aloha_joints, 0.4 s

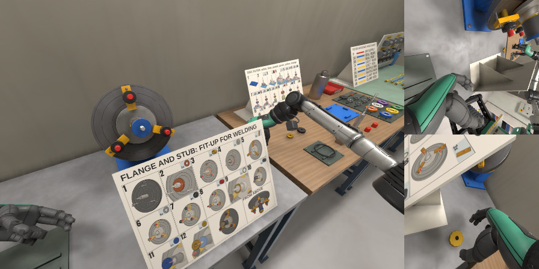R joints 58 46 -48 63 94 -71 -62, 579 -299 92, 2 -1 -100, 44 90 0, 68, tips 15 5 124, 23 89 126, 6 88 125, -10 40 66, -22 39 60. L joints -6 74 -6 96 136 -83 41, 324 276 164, -48 -88 6, -46 31 83, 75, tips 15 -2 124, 23 -92 126, 6 -91 125, -10 -40 66, -22 -39 60. Torso joints 341. Base. Head -10 36. Camera 104 -15 544, 77 -14 -62, -17 -99 1
[-0.105, 1.287, -0.110, 1.681, 2.374, -1.456, 0.722, 0.78, 0.015, -0.002, 0.124, 0.023, -0.092, 0.126, 0.006, -0.091, 0.125, -0.010, -0.040, 0.066, -0.022, -0.039, 0.060, 1.007, 0.802, -0.846, 1.093, 1.640, -1.239, -1.079, 0.71, 0.015, 0.005, 0.124, 0.023, 0.089, 0.126, 0.006, 0.088, 0.125, -0.010, 0.040, 0.066, -0.022, 0.039, 0.060, 0.341, 0.000, 0.000, 0.000, -0.168, 0.629]

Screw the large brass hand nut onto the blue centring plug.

[-0.108, 1.289, -0.107, 1.682, 2.376, -1.456, 0.721, 0.78, 0.015, -0.002, 0.124, 0.023, -0.091, 0.126, 0.006, -0.092, 0.125, -0.010, -0.040, 0.066, -0.021, -0.039, 0.059, 0.949, 0.775, -0.854, 1.022, 1.646, -1.169, -1.114, 0.71, 0.015, 0.005, 0.124, 0.024, 0.089, 0.126, 0.006, 0.088, 0.125, -0.010, 0.040, 0.065, -0.021, 0.039, 0.060, 0.340, 0.000, 0.000, 0.000, -0.168, 0.629]
